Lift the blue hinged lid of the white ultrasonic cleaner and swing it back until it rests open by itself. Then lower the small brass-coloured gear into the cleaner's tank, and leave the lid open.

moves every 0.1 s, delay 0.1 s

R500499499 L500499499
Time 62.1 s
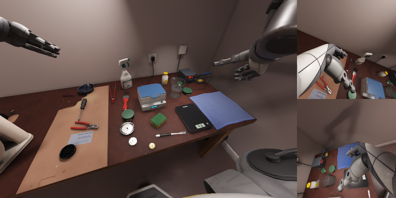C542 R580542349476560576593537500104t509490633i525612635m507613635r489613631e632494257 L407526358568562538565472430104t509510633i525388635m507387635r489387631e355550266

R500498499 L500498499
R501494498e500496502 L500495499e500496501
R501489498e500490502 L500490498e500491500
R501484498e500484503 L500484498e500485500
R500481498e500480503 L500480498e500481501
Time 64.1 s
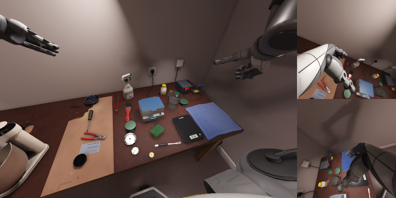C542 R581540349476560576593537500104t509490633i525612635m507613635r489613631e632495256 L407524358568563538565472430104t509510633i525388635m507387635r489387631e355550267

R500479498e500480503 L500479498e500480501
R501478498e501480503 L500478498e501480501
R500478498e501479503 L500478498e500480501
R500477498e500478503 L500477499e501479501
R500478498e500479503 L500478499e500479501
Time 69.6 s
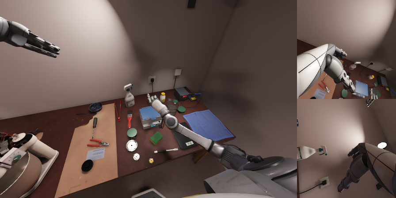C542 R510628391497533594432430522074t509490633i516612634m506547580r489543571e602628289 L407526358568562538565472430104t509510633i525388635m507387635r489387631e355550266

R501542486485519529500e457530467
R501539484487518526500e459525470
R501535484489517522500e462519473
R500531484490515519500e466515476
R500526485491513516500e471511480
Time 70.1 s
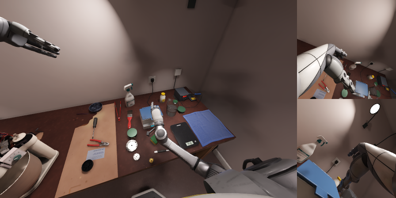C542 R511649384504555583481418555074t509490633i516612634m506547580r489543571e582642273 L407526358568562538565472430104t509510633i525388635m507387635r489387631e355550266

R500521486493511513500e476508484
R500515488495509509500
R500510492497506506500
R501505496
hold
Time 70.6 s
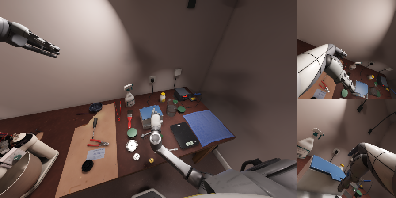C542 R510658379505564577505423563074t509490633i516612634m506547580r489543571e572646265 L407526358568562538565472429104t509510633i525388635m507387635r489387631e355550266

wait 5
R502499499
hold
hold
R501499499
hold
hold
R501499499
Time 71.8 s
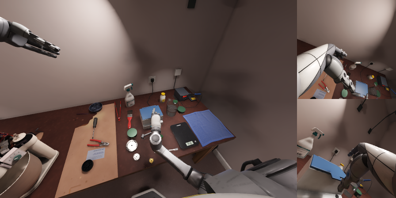C542 R511658378506564577504423563074t509490633i516612634m506547580r489543571e572646264 L407526358568562538565472430104t509510633i525388635m507387635r489387631e355550266

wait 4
R501503501
R501506505
R500511510
R500515515
R499516517499500501500
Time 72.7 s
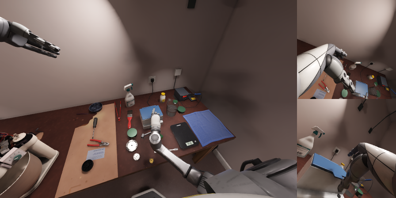C542 R510662381506563577504423563074t509490633i516612634m506547580r489543571e571646266 L407526358568562538565472430104t509510633i525388635m507387635r489387631e355550266

R499515517
R498510516
R499506514
R500498511500500500500
R500491508
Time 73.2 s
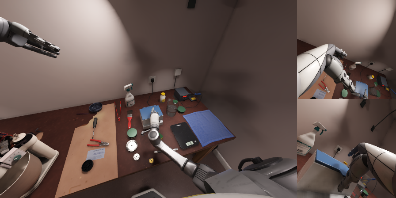C542 R509668390505564577505423564074t509490633i516612634m506547580r489543571e568645274 L407526358568562538565472430104t509510633i525388635m507387635r489387631e355550266

R500484504
R501481500
R501480500t500504501
R501478500
R501473502t500503501
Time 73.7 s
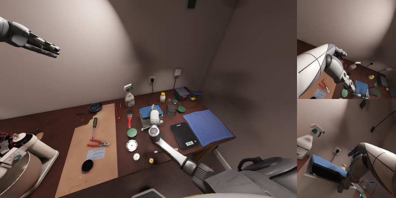C542 R509660391505564576505423564074t509489633i516612634m506547580r489543571e567645275 L407526358568562538565472430104t509510633i525388635m507387635r489387631e355550266

R500469504498500500500e495500506
R498466511496500500500e494497516
R497464517494500501500e496492529
R497466524492501501500e492489536
R496469529490501501500e485488539
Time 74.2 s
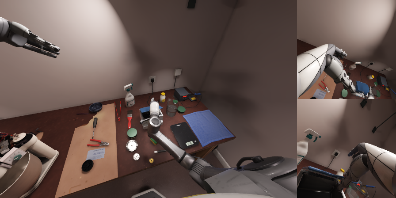C542 R508644397505569572505428569073t509491633i516612634m506547580r489543571e566644280 L407526358568562538565472429104t509510633i525388635m507387635r489387631e355550266

R494472532488500501500
R493474534487500501500t500499500
R492478535487500501500
R492481537488500501500
R492486538489500501500
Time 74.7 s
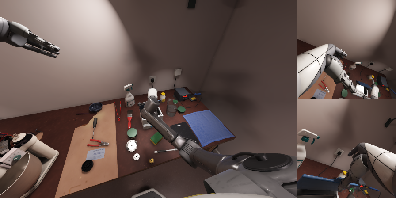C542 R504632414504583555506445583074t509490633i516612634m506547580r489543571e556636300 L407526357568562538565472430104t509510633i525388635m507387635r489387631e355550266

R492490538491500501500e482471540
R493494535493500501500
R494497531495500500500
R495500526497500500500
R496501522498500500500
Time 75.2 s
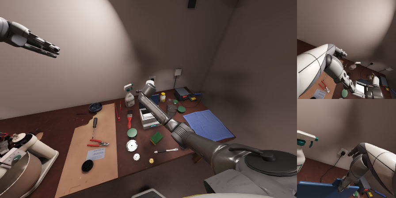C542 R499629431503590543506457590074t509490633i516612634m506547580r489543571e547623317 L407526357568562538565472430104t509510633i525388635m507387635r489387631e355550265

R498501515e495486514
R499500508e501490511
R502500503
hold
hold
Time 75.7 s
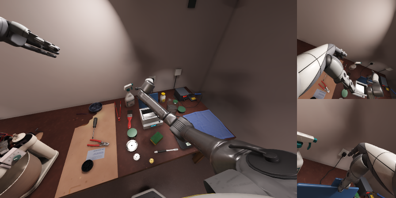C542 R498630437503591542506458591074t509490633i516612634m506547580r489543571e545617323 L407526357568562538565472430104t509510633i525388635m507387635r489387631e355550265

hold
hold
R501499499
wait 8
R503497492500500501500t501504501i500494501
R505494483t501508501i500490501
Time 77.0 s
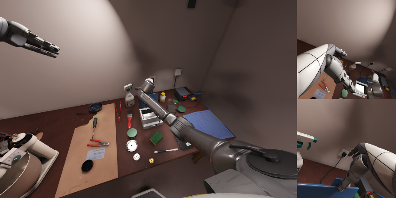C542 R498630437503591542506458591073t509490633i516612634m506547580r489543571e545617323 L407526357568562538565472429104t509510633i525388635m507387635r489387631e355550265

R509493468500497502500t502510501i500489501
R511492456501494502500t502510500i500490500
R512496451501488502500t502509500i500490498e534524472
R511499451501483501500t502509496i500490494e541520473
R510505452500480499500t502510493i500490491e545516473
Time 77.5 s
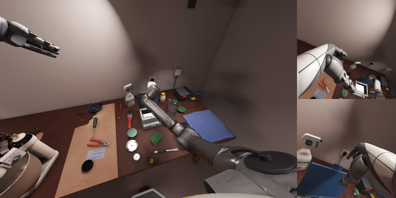C542 R502627418495590543497457590049t511505634i516593634m506547580r489543571e555627313 L407526357568562538565472429104t509510633i525388635m507387635r489387631e355550265

R508508452500480499500t503510491i500491491e544512474
R506511452500480497500t502509491i500491494
R504512452501480496500t502510495i501491498 L501499499
R504514453501480494500t501508498i501490500
R503517453500480493500t501506500i501490500
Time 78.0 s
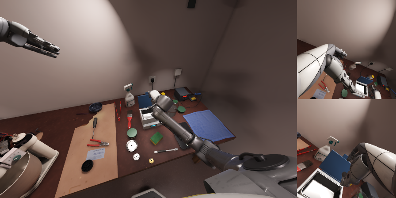C542 R504632394486590542465456583024t515522622i517577624m506547580r489543571e577634299 L407526357568562538565472429104t509510633i525388635m507387635r489387631e355550265

R502519454500480493500t501504500i501494500
R502520455501480493500t501504500i501496500
R502521456501481493500
R502522456501481494500t501505500
R501523457501480494500t501505500
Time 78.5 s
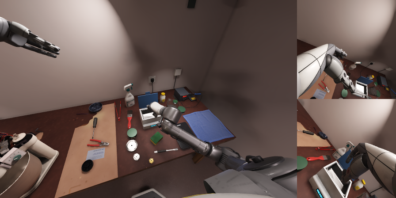C542 R505642372484591539434461564014t516528623i519569624m506547580r489543571e596632288 L407526358568562538565472429104t509510633i525388635m507387635r489387631e355550266

R501525457501480494500t500503499i500496498
R501526457501480494500t501507498i501492497m500500498r500500497
R500526458501480494500t500501500i499500500m500500501r499500500
R500527459500480494500i499503501m500500501r500500501
R500528460500480494500
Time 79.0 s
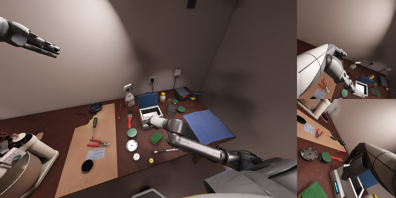C542 R504654350481591536413468537005t517535622i519566623m507547579r489543570e611625282 L407526358568562538565472429104t509510633i525388635m507387635r489387631e355550266

R500528462498481494500
R499528464496481493500
R499527466495481492500
R500527467494481492500
R500528468493482493500
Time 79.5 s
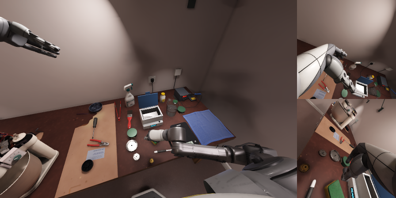C542 R504669331483595526402480507008t517533622i518568624m507547580r489544571e619616288 L407526358568562538565472430104t509510633i525388635m507387635r489387631e355550266

R500529469493483493500
R501531469494489494500
R500529471495494496500
R500523477496498498500
R501514486
